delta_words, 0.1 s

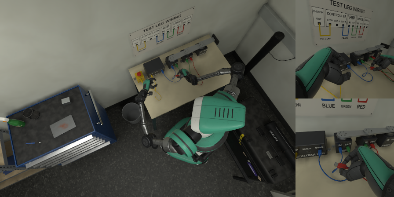R 178 1518 715, -53 85 7, 10 -2 100, 3, tips 16 35 124, 15 61 125, 7 45 63, -10 43 56, -22 42 51. L -21 1417 611, 68 64 37, 22 31 -93, 13, tips 15 -27 124, 15 -67 125, 6 -43 74, -10 -40 66, -22 -39 60. Base. Camera 1620, -6 95 32, 100 6 0

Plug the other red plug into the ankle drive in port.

R right 39 down 1 away 33 tipaway 1 cw 9 close 3t501508497i501492497m500500500r500500500l501499501 L right 0 close 1t499500500i500500500m500500500r500500500l500500500 B500500500
